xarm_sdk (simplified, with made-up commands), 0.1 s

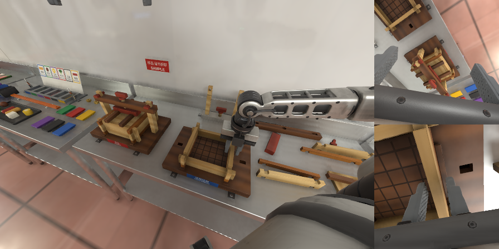R 318 -321 83, 0 -1 -100, -70 -71 0, 28. L 402 -38 504, 0 0 -100, 0 100 0, 110. Base. Head -25 42. Camera 116 -35 489, 67 -32 -67, -42 -91 0
right.set_servo_cartesian([317.6, -320.5, 82.8, 179.9, -0.3, -44.8])
right.set_gripper_position(219)
left.set_servo_cartesian([402.2, -37.9, 503.8, -180.0, 0.0, -179.9])
left.set_gripper_position(850)
base.move(0.0, 0.0, 0.0)
head.move(-25.1, 41.9)

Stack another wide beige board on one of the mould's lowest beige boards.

right.set_servo_cartesian([314.9, -327.6, 104.3, 179.8, -0.1, -42.8])
left.set_servo_cartesian([402.2, -37.9, 503.7, -180.0, 0.0, -179.9])
